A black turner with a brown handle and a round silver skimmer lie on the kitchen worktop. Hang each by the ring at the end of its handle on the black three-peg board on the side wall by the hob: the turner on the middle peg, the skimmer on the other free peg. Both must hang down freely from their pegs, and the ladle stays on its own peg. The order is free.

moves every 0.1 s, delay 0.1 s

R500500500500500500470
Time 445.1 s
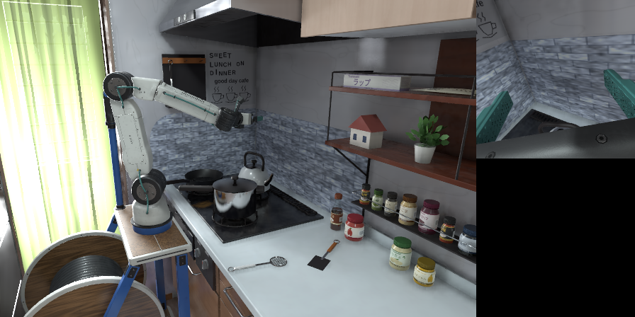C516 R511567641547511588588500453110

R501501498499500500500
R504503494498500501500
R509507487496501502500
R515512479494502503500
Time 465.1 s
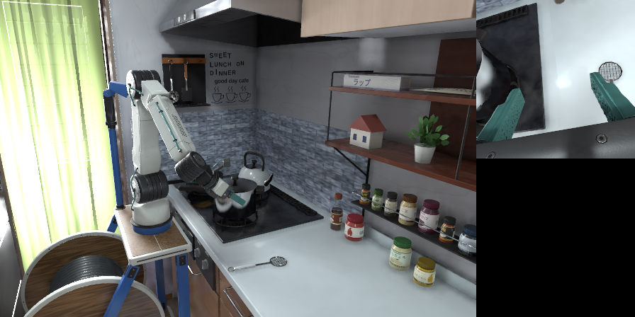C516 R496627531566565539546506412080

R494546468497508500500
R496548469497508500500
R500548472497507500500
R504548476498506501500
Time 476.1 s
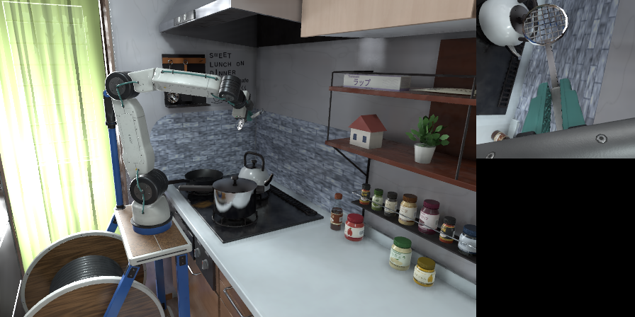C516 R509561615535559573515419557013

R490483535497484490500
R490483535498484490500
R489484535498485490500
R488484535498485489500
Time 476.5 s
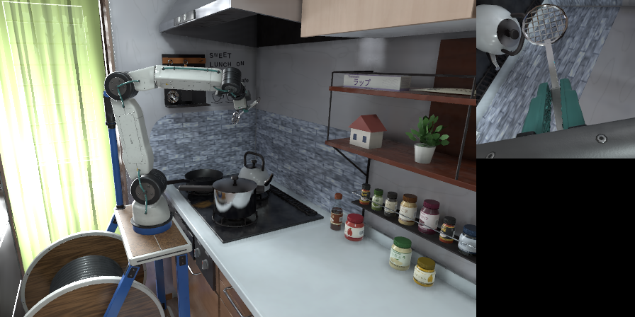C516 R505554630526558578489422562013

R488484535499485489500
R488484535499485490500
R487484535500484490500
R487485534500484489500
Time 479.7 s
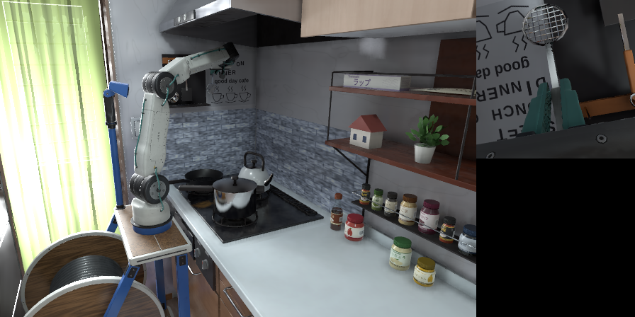C516 R461517724460542581410501456013

R478511506488500494500
R477511507487500494500
R479508509488500494500
R483506513492500496500
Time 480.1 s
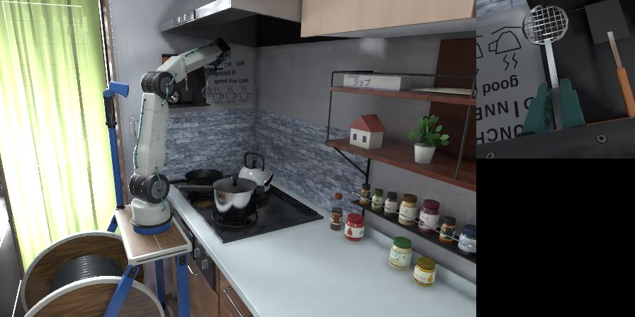C516 R452522726465559573410501456013

R486503515
R490501514499500500500
R493501513
R494501512
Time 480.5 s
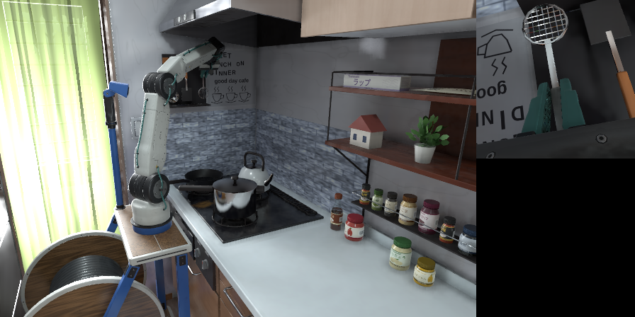C516 R447523733466564569410500456013

R494500511
R495501510
R496503509
R497504506
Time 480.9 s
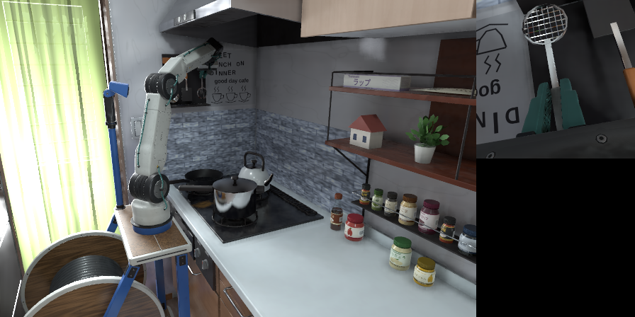C516 R444524738466564569410500456013

R499505503
R499504501
R499503500
R500503500
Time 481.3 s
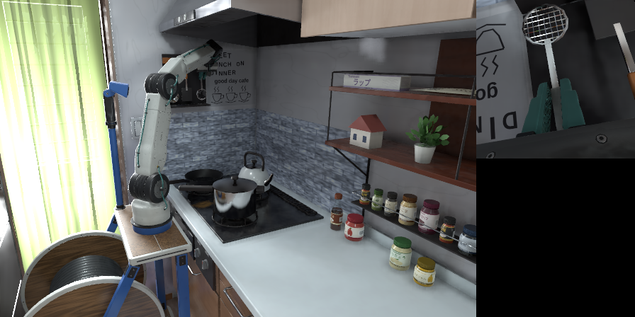C516 R443525739466563569410500456013

hold
hold
R500500500500500500500
hold
hold
hold
R500500500500500500529
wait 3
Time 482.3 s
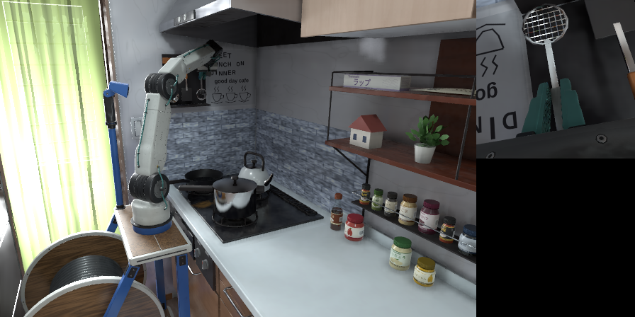C516 R443525739466563569410500456024

hold
hold
R501500498
R503502495
R505503490
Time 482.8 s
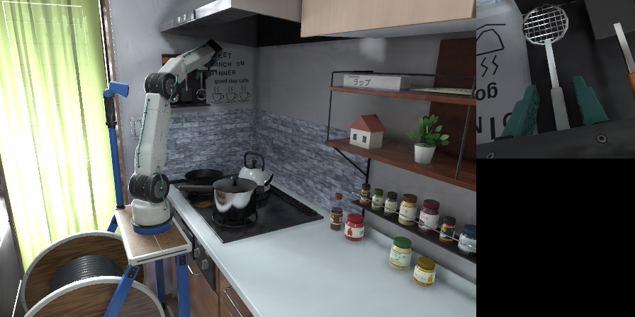C516 R444526739466563569410500456042

R509502482
R514500474503500501538
R519500467508500503500
R522501464511500505500
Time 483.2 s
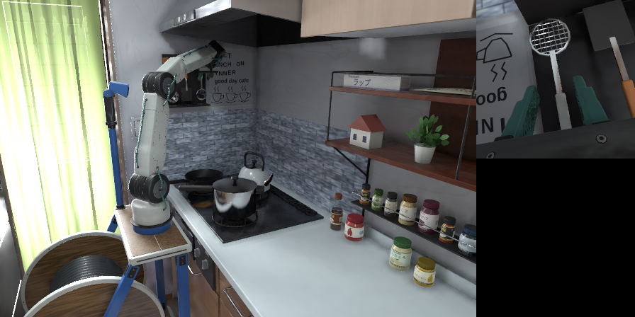C516 R449526729465560572410501456042

R523501463512500506500
R523502465511500506500
R520502471510500505500
R516503479508500504500
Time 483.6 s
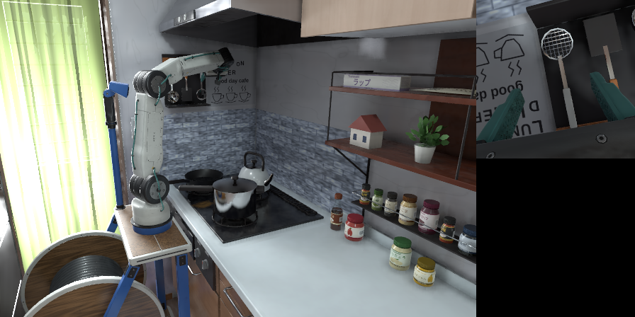C516 R458527715461545580410500456080

R510502486505500502500
R506501492502500501500
hold
hold
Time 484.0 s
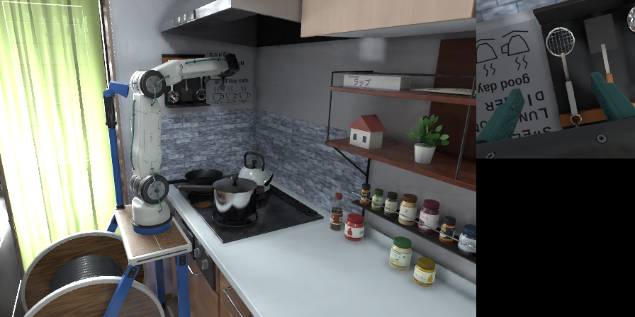C516 R463528708459537584410501456080

hold
hold
hold
hold
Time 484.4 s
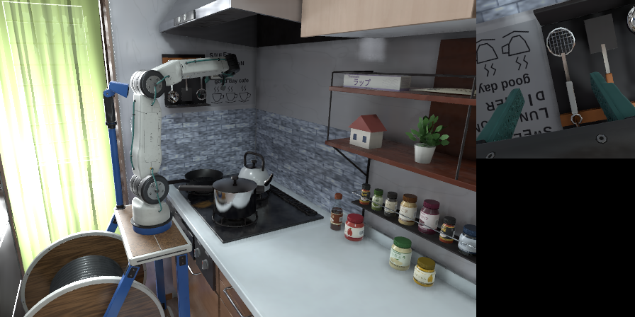C516 R463528708459537584410500456080

hold
hold
hold
hold
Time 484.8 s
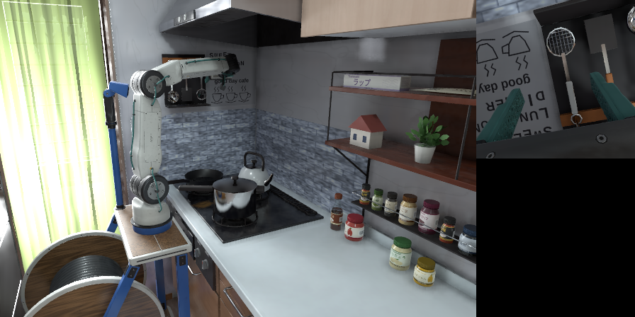C516 R463528708459537584410500456080

done
